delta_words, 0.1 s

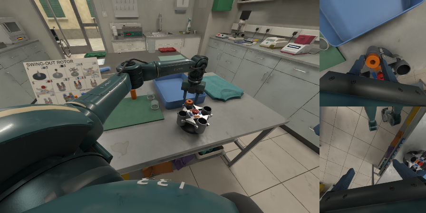R 351 159 86, 0 100 0, -82 0 57, 110. L 171 374 481, -1 100 -1, 93 0 -38, 49. Base. Head 35 41. Camera 492, 0 66 76, 100 0 0

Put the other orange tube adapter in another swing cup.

L left 4 up 20 away 2 tipaway 0 B500500500 E500500
